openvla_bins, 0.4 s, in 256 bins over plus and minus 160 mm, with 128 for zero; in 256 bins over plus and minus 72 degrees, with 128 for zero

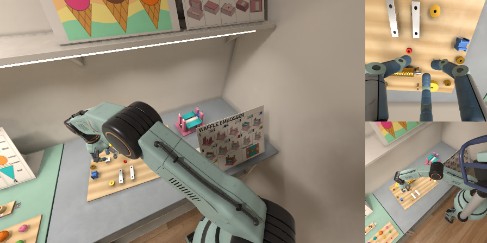R -385 176 707, 1 68 73, -99 -9 10, 35, tips 0 -39 146, 16 9 147, -16 10 147. Base. Camera 754, 0 -69 -72

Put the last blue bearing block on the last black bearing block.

68 175 115 128 101 100 64 128 128 128 128 128 128 128 128 128 128 128 128
